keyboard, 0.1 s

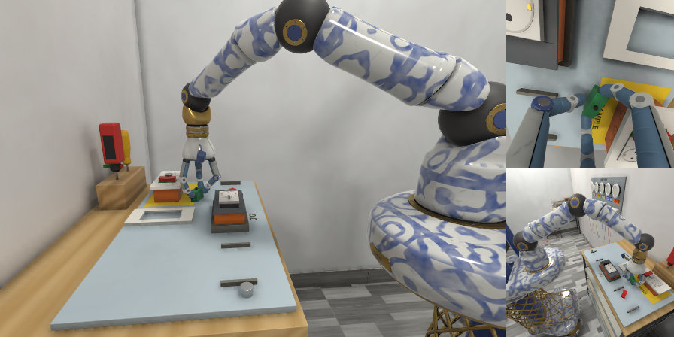R -146 258 704, -1 100 0, -97 -1 24, 34, tips 0 -15 142, 28 9 146, -29 10 146. Base. Camera 302, 0 27 96, 100 -1 0

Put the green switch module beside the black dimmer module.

> d2 r11 s3 e1 x15
